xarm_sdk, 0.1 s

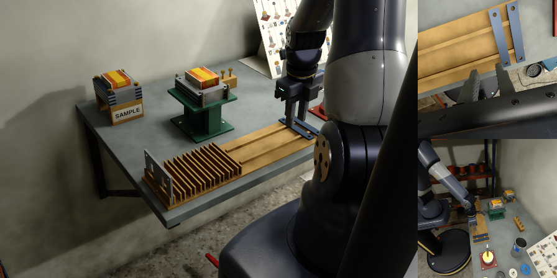R 378 -223 74, 2 -9 -100, 0 -100 9, 30. Base. Camera -153 405 566, 67 -47 -58, -56 -83 1
arm.set_servo_cartesian([377.5, -223.0, 73.8, 174.6, -1.4, -0.1])
arm.set_gripper_position(228)
base.move(0.0, 0.0, 0.0)

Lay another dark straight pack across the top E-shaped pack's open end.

arm.set_servo_cartesian([365.9, -253.2, 63.3, 179.3, -1.5, 0.3])
